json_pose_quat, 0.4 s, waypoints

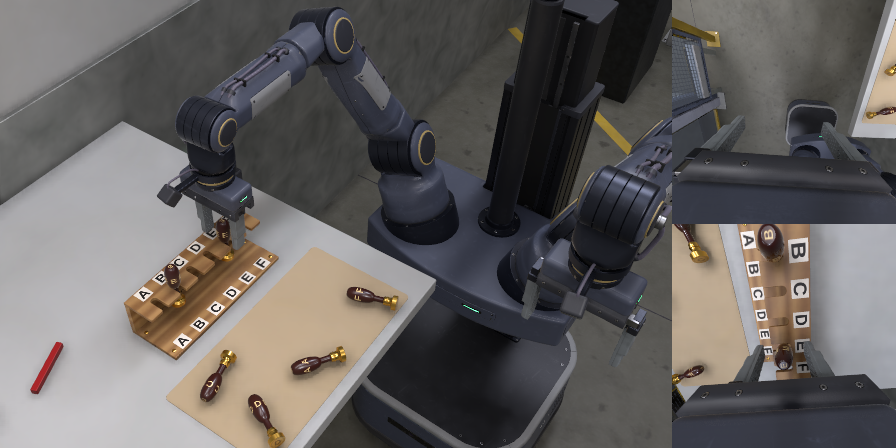R 517 -254 947, 0 0 -100, 4 -100 0, 56. L 452 305 1070, 0 0 -100, 0 -100 0, 110. Base. Camera 1102 421 1860, -56 -42 -71, -61 79 1
{"right": {"position": [0.517, -0.254, 0.947], "rotation": [0.002, -1.000, -0.018, 0.000], "gripper": 0.056}, "left": {"position": [0.452, 0.305, 1.070], "rotation": [0.000, 1.000, 0.000, -0.001], "gripper": 0.110}, "base": [0.000, 0.000, 0.000]}

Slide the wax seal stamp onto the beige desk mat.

{"right": {"rotation": [0.002, -1.000, -0.018, 0.001], "gripper": 0.016}, "base": [0.000, 0.000, 0.001]}
